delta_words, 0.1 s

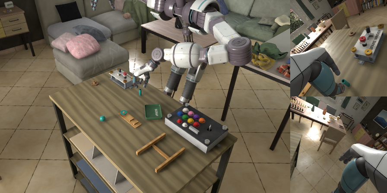R -310 551 1867, 1 100 0, -97 1 -25, 119, tips 21 -14 152, 30 130 154, 6 130 155. L -26 883 1309, 0 100 0, 99 0 14, 15, tips 21 -34 153, 23 -83 155, 9 -55 93. Base. Camera 1862, 0 60 80, 100 0 0

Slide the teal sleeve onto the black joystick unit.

R right 1 up 1 near 1 tipaway 0i500500500 L left 1 down 8 away 2 tipaway 0 open 1t500500500i499500500m500500500 B500500500
